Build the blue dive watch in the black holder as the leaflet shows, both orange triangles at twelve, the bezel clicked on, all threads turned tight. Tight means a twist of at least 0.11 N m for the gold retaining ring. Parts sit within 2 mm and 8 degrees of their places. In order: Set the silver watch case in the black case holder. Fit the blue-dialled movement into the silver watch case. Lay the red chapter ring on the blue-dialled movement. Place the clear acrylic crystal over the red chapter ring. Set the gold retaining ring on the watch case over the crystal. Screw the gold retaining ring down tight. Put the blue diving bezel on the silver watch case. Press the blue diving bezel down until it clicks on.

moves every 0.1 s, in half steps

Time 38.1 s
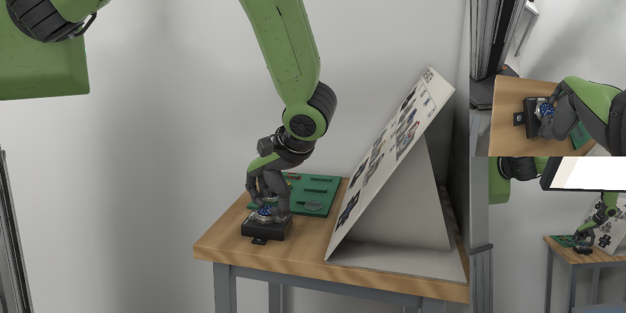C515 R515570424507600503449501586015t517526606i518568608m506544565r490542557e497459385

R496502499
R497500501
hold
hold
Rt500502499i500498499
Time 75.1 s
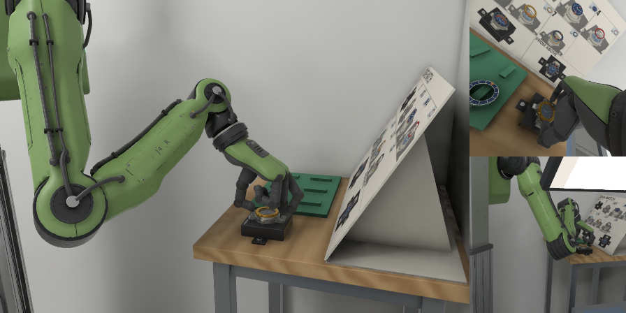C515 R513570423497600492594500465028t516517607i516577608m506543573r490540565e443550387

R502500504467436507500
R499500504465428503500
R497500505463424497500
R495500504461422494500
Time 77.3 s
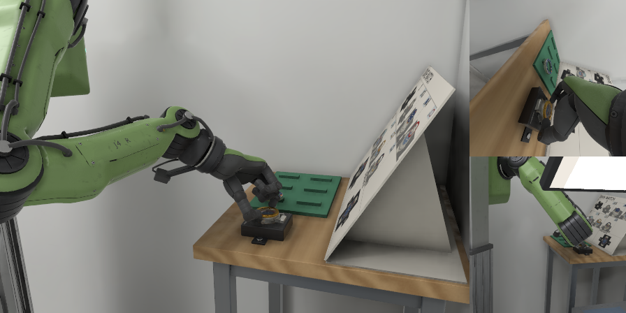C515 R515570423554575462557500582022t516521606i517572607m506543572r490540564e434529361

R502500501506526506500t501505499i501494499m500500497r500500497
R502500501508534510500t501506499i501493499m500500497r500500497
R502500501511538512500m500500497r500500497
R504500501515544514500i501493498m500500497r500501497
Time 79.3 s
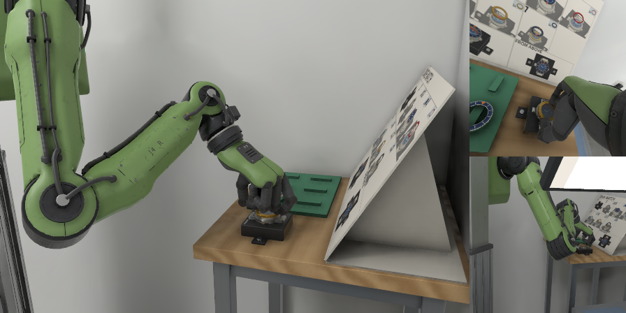C515 R513570424508599510580500440018t517523606i517567606m506544565r490543558e441549384

R503504499499498502500t499503499i500500501m500500502r500499501
R503504499496494502500t499498500i499507501m500499505r500499505
R504502501488484507500t497494501i498511502m500500506r500498507
R504500501481472511500t499493501i498511502m500500506r500499507
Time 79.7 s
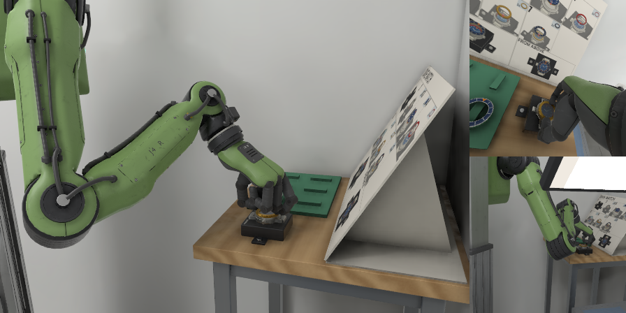C515 R513570424505600507583500444021t516521606i517570606m506544570r490541562e441549385

R503500502471456515500t500496500i498509502m500500504
R503500502467442514500i499507502
R502500504463432512500i500501500m500500501
R499500504460424507500i500498499
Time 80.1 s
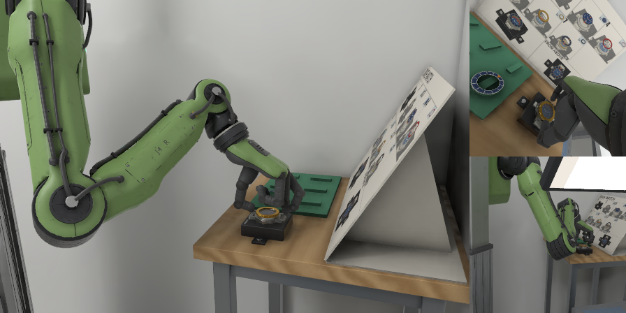C515 R514570423497599484598500480030t516517607i516579608m506544574r490541566e443550386

R499500504458418501500
R497500505458416494500
R497502505460416488500
R495502504462418482500
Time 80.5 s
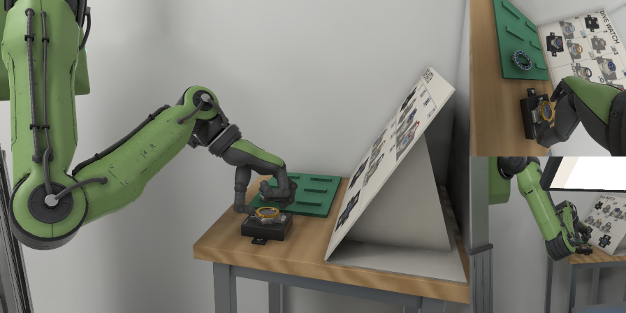C515 R514570423518589459592499538029t516517607i516577607m506544574r490541566e437547381

R494502501467428481500
R494502501476436482500
R496504502485448486500
R497506501492460490500
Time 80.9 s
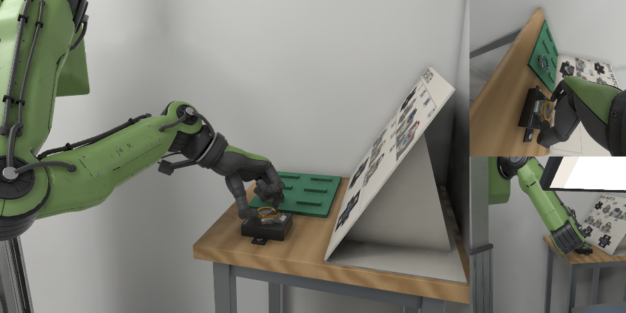C515 R514569423549577458565500576029t516517607i516577607m506544574r490541566e432535366

R499504502496478495500
hold
R499500502500498500500
hold
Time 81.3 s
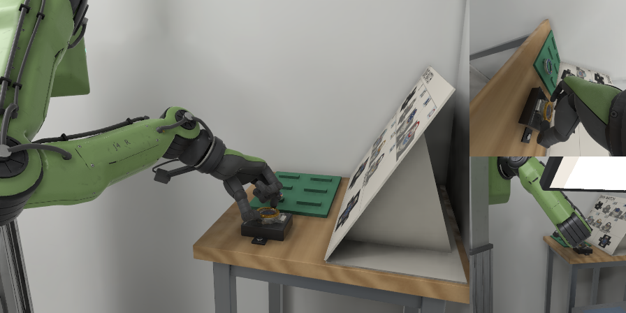C515 R514570424554575462557500582029t516517607i516577607m506544574r490541566e433529361

hold
Rt500504500i500496501
Rt501505500
Ri501495500
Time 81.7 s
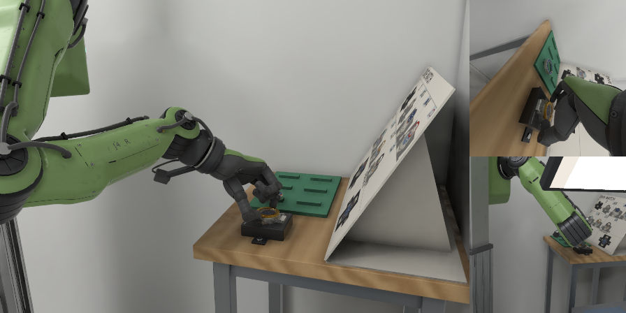C515 R514570423555575463556500583024t516520607i516574608m506544574r490541566e433529361

Rt501503500i501496500
Rt499499500i500498499r500500499
Rt499502499i500496498m500500498r500500497
Rt500505498i501494497m500500497
Rm500500497r500500497
R500500500502502501500t501507499i501493499m500500497r500500497
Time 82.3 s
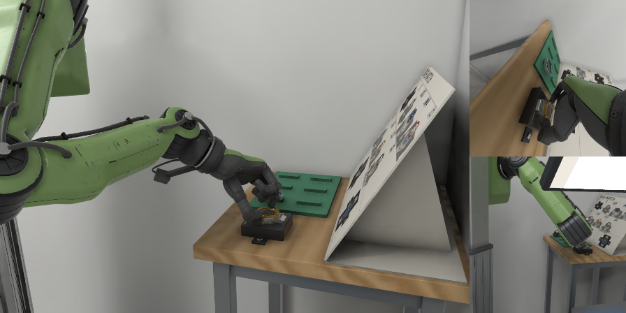C515 R514570424554575463557500582022t516521606i517572607m506544571r490541563e433529361

R501500498503514502500m500500497r500500497
R503500499504526505500m500500497r500500497
R503500499506534509500t501506498i501493498m500500497r500500497
R503500499511538512500
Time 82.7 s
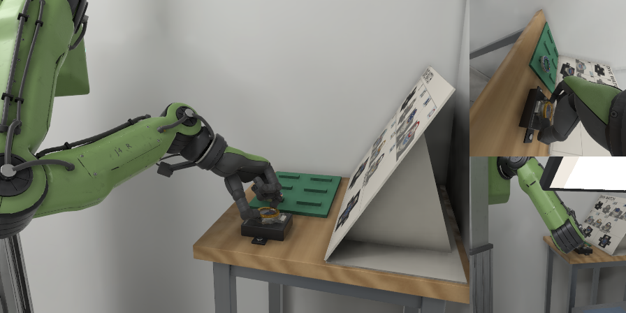C515 R514570423545578457569500573022t517521607i517572608m506544567r490541559e432537368

R506500499517544514500m500500497r500501497
R504500498521550516500
R505500496526558515500m500500497
R505500496529564514500m500501498r500501499
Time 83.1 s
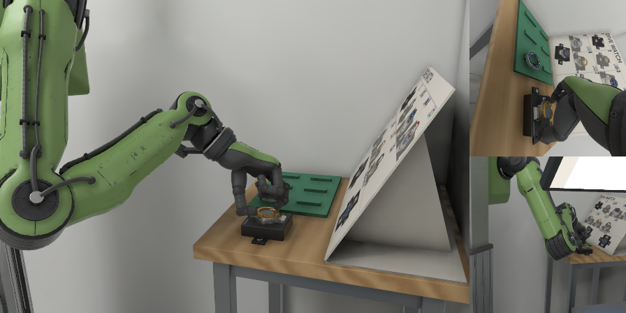C515 R514570423521588458590499544022t517521606i517572608m506544564r490542556e435547380

R504500493534570510500
R504500493536574507500
R503502492537574503500
R500502493535572497500
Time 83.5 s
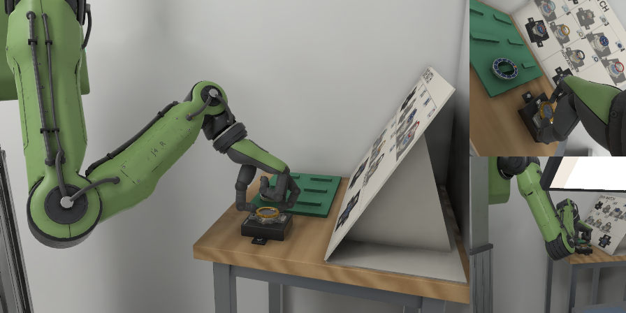C515 R514570424499597477600500494022t517521606i517572608m506545563r490542556e442550386

R498502492536568493500
R497504493534564489500
R497504493533556486500
R497504493530546484500
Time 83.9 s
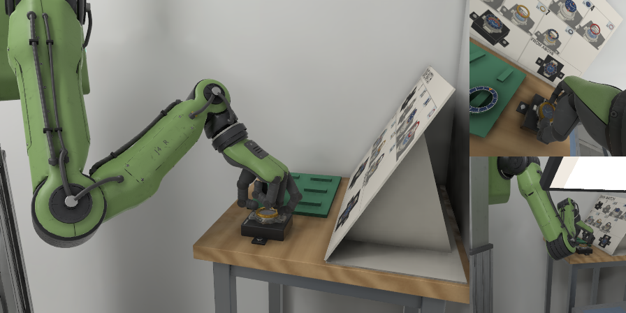C515 R514570424502600502587500451022t518521606i517572608m506545563r490542556e442550386

R496504495519528489500
R498504496
hold
hold
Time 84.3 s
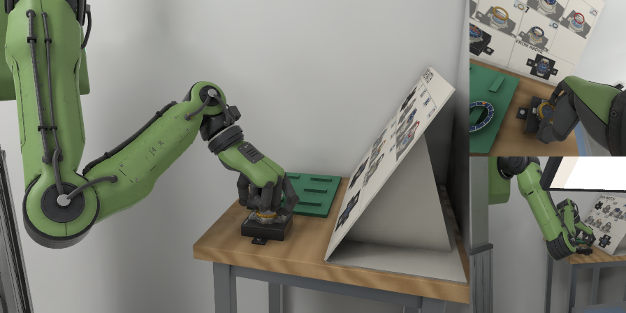C515 R514570424508599510580500440022t518521606i517572608m506545563r490542556e441549384

Rt499503499i500496499
R499504497496496502500t500499500i500499500
R499502497488484507500t500498500i500502500
R500500500480470513500t499497500i500503500
R503500502471456515500t499497500i499505500
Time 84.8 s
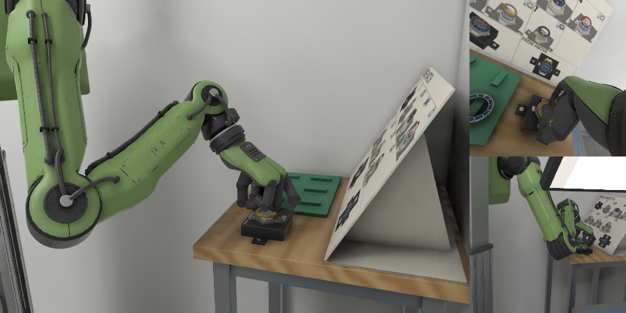C515 R513570423502600503586500449025t518519606i517574608m506545563r490542556e442550385

R504498505467444514500m500499503r500499503
R502500504463432509500m500499506r500499505
R499500504461422505500t499499500m500500506r500499505
R498500503458418501500m500500506r500499506
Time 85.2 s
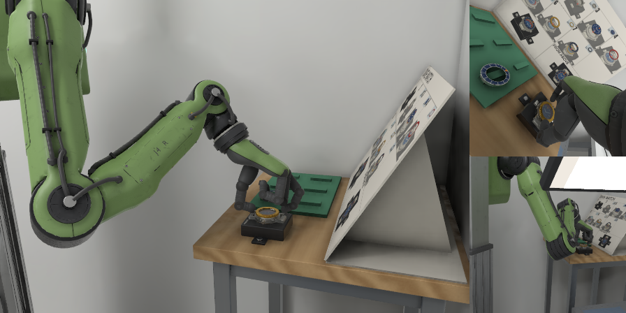C515 R514570423499597477600499494028t517518606i516577607m506544568r490541560e442550386

R497500505457416496500m500500505r500499505
R497500505460416488500m500499504
R495502504463420483500m500500502r500500502
R493502503469428482500m500500501
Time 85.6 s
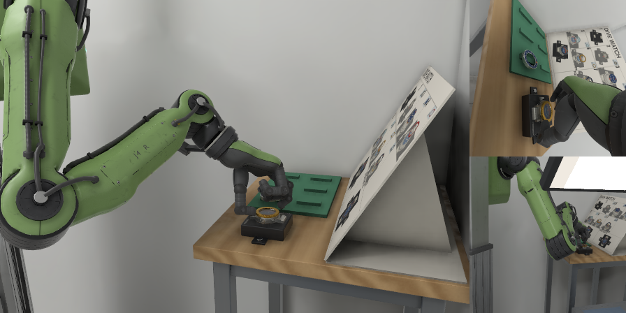C515 R514570423527586456586499551028t516517606i516577607m506543574r490540565e435545377

R494502501474434481500
R497504501484446485500
R497506501492460490500
R499504502498478496500
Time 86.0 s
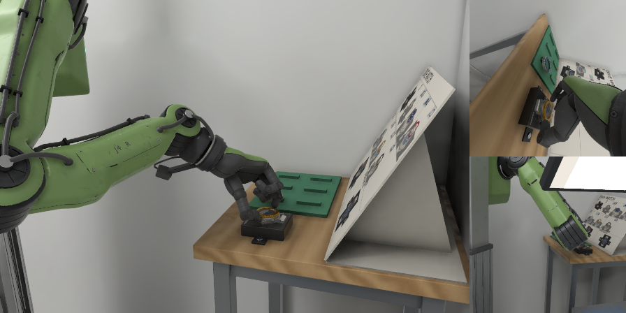C515 R514570423552576461560500580028t516517606i516577607m506544574r490540566e433531363

hold
hold
R500500500500500500500
hold
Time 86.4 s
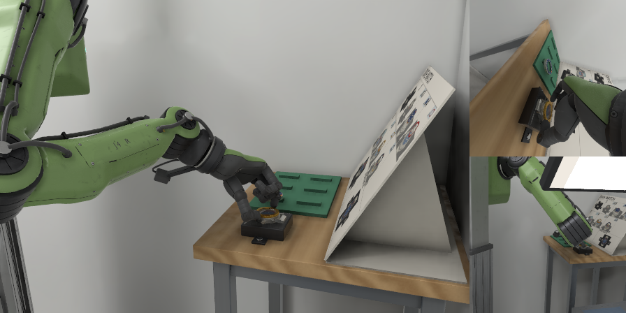C515 R515570424554575463557500582028t516517606i516577607m506544574r490540566e434529361

Rt500504500i500496500
Rt500505500i500495500
Ri500495500
Rt501500500i500498500
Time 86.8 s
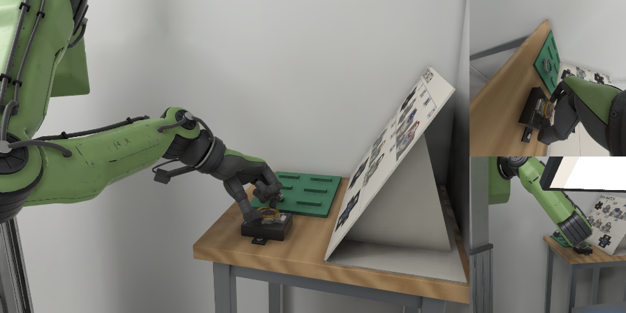C515 R515570423554575463557500582022t516521607i516573608m506544574r490540566e434528361

Rt500500499i500498499r500500499
Rt500503499i501496498m500500497r500500497
R500500500500502500500t500505499i501495498
R500500500501512503500m500500497r500500497
R502500501504524505500t501506499i501494499m500500497r500500497
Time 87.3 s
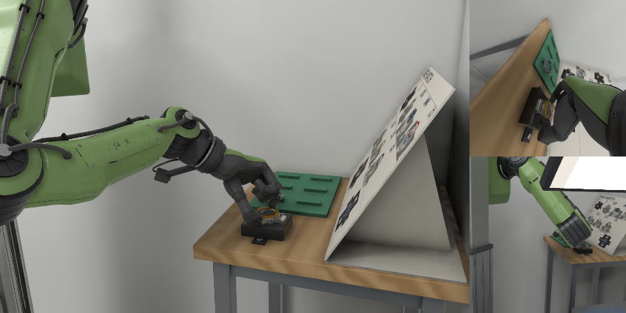C515 R515570423553576461559500581022t516521606i517572607m506544571r490540563e433531362

R502500501508534510500m500500497r500500497
R502500501511540512500m500500497r500500497
R503500499517546514500m500500497r500501497
R504498498522552514500
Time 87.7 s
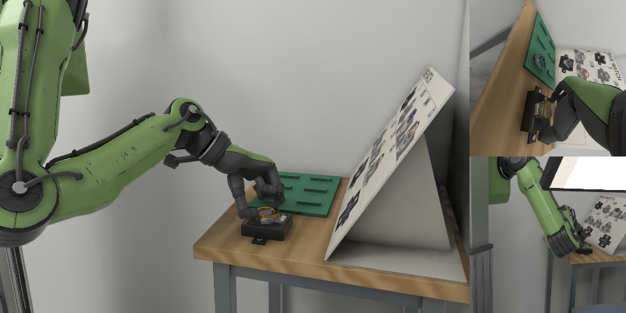C515 R514570423535583456579500561022t516521607i517572607m506544567r490541559e433543374

R505498496526558515500t501506498i501493498m500500497r500501498
R505500496529564514500
R503500495533570512500
R503500495536574507500m500501498r499501499
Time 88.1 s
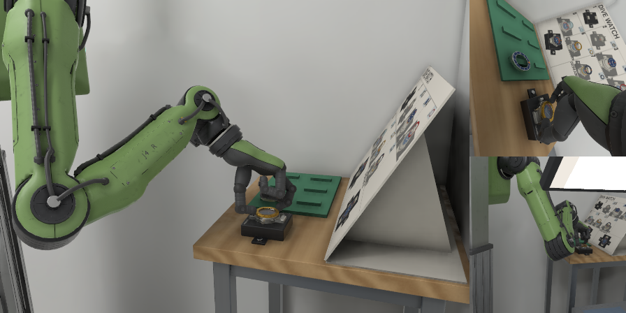C515 R514570423508593465598500520022t516521606i517572607m506544564r490542557e439550384

R503500492535574501500
R502500494535572497500
R499502494534566491500
R499502494534562489500
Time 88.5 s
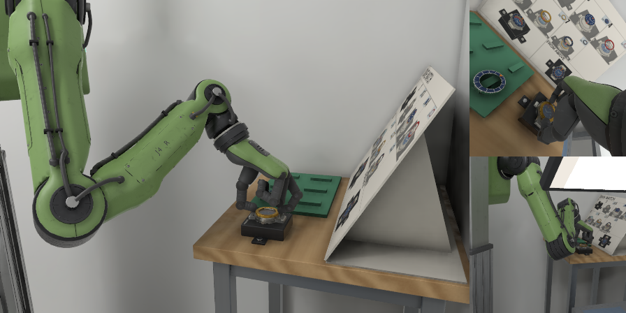C515 R513570424497599490595500470022t517521606i517572607m506545563r489543556e443550387

R499502494532556485500
R498502496530546484500
R498502496518526488500
hold
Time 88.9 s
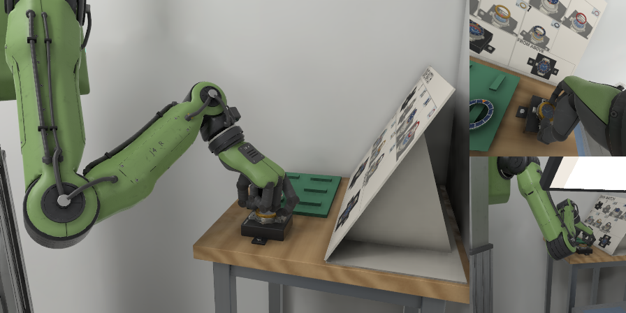C515 R513570424507599510581500441022t517521606i517572607m506545562r489543556e441549384

R499502497500502500500
hold
hold
Rt499505499i500495499
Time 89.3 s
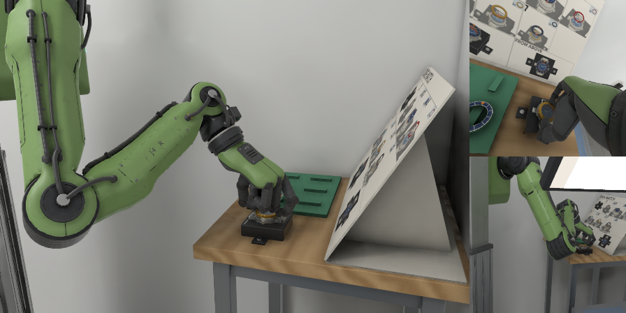C515 R513570424507599510580500440022t518521607i517572607m506545562r489543556e441549384

R500502500496494502500t500502500i500498500
R500500500488482507500t500499500i500501500
R502500501481470511500t499497500i500502500
R503498502472454513500t498496500i500504500
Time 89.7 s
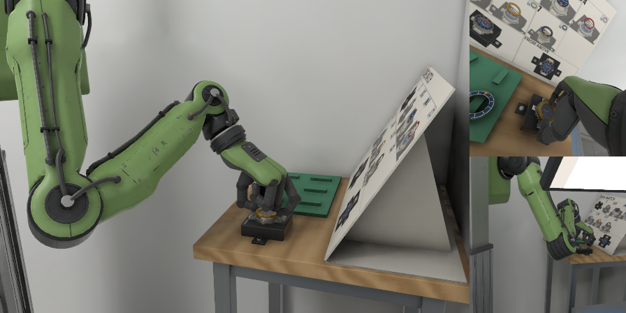C515 R513570423501600501588500452025t517519607i517573607m506545562r489543556e442550385

R504498505467442514500t500497500i500504500
R501498506462430511500t500498500m500499505r500499504
R499500504460424507500m500498507r500499505
R498500503458418501500t499500500i499501500m500498507r501499505
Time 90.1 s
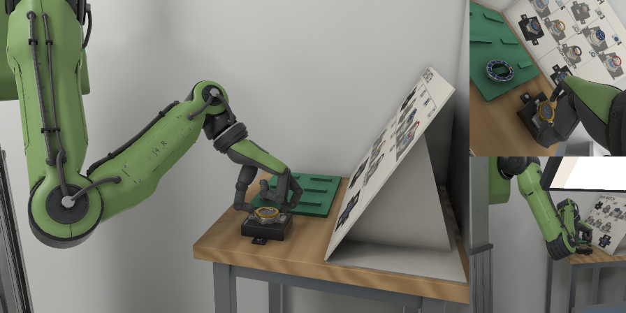C515 R514570423501596473600500501028t517517607i517576607m506543568r489542560e442550386

R497502505458416494500m500500506r501499505
R497500505460416488500m500501504r500499505
R495502504462420485500m500501503
R496502502469428482500
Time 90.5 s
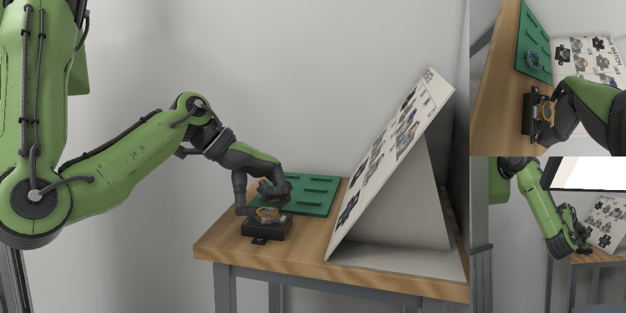C515 R514570423531584455582500557028t516517607i516577607m506543574r490541566e435545377

R496502502476436482500
R496504499484448485500
R497504501492460490500
R499504502496476495500
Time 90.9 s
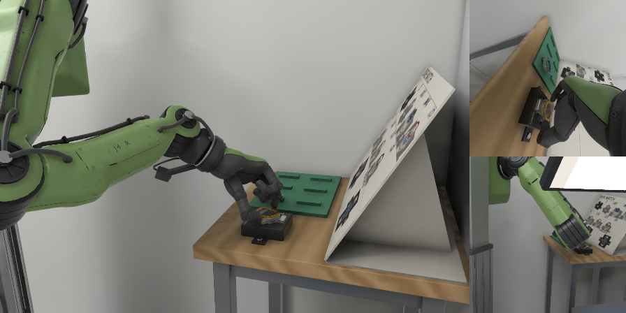C515 R515570423554575462558500582028t516517607i516577607m506543574r490541566e433531363

R499502502
hold
hold
Rt501506500i501495500
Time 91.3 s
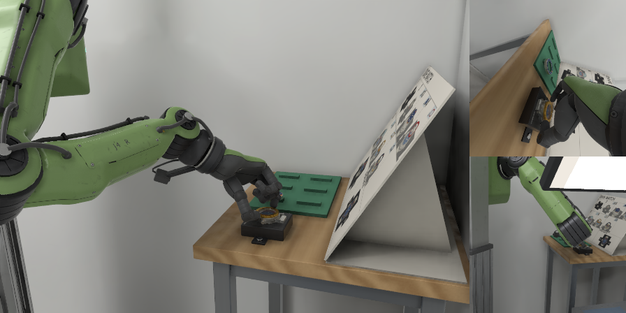C515 R515570423554575462557500582028t516517607i516577607m506544574r490541566e433529361

hold
Ri500495500
Rt500498500i500499500
Rt499501499i500497499m500500499r500500499
Rt500504498i501495498m500500497r500500497
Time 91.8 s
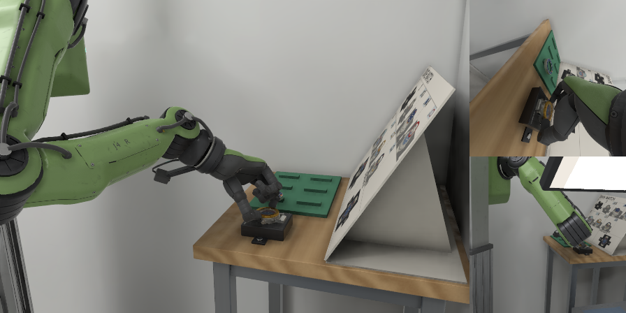C515 R514570423554575462557500582023t516520606i517573607m506544573r490541565e433529361

R500500500502506501500i501495498
R500500500504518505500t501505499i501494499m500500497r500500497
R502498501507530507500t501506499i501493499m500500497r500500497
R502498501509536511500m500500497
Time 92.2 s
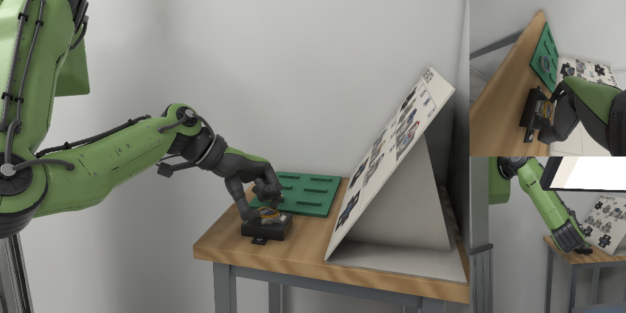C515 R514570423545578458568500573022t516521606i517572608m506544569r490541561e432535366

R504500501513542513500i501493498m500500497r500501497
R506500499519548515500m500500497
R504498498523554515500m500500497r500501497
R505500496528562516500
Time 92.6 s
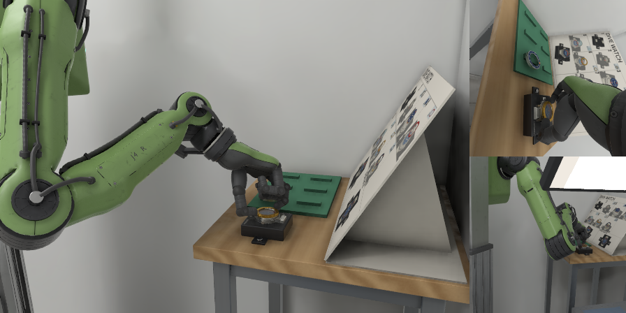C515 R514570423521588458590500544022t516521607i517572608m506544565r490542558e434546378

R505500496533568512500m500501498r500501498
R504500493535572509500
R503500492536574504500
R502500494536572500500
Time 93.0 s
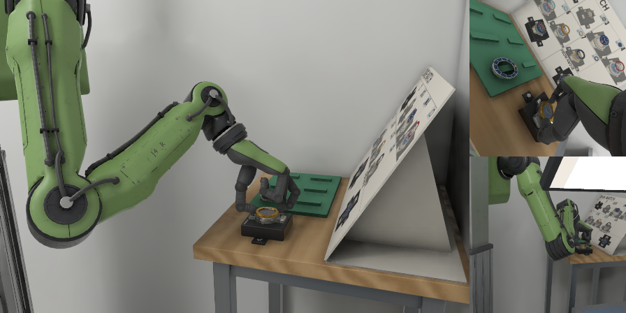C515 R514570424499597477600500494022t517521607i517572608m506545564r490543556e441550386

R500500493535570494500
R500502493535566490500
R499502494533560486500
R496502495532552485500
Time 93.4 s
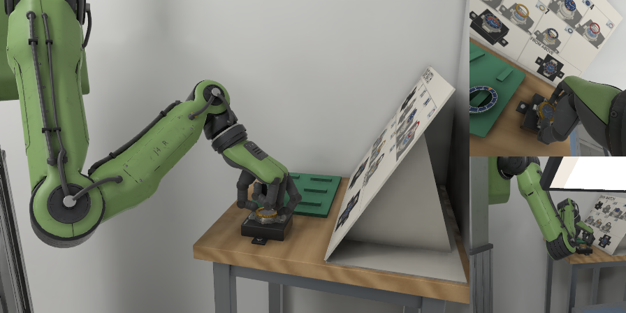C515 R513570424502600503587500450022t517521607i517572607m506545564r490543556e442550386

R498502496523536487500
R499502497512516493500
hold
R499502497500500500500
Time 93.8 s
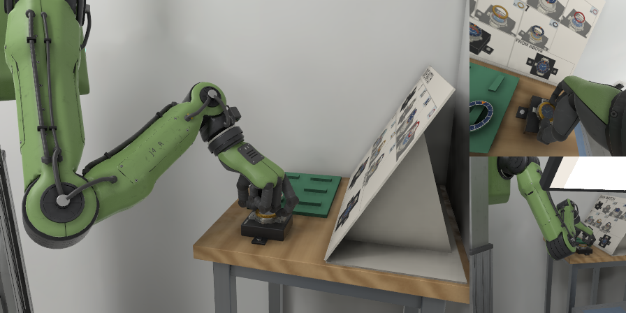C515 R513570424507599510580500440022t517521607i517572607m506545564r490543556e441549384

hold
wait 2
Rt500503499i501497499
R500502500496494502500t499500500i500499500
R500500500488484507500t500498500i500502500
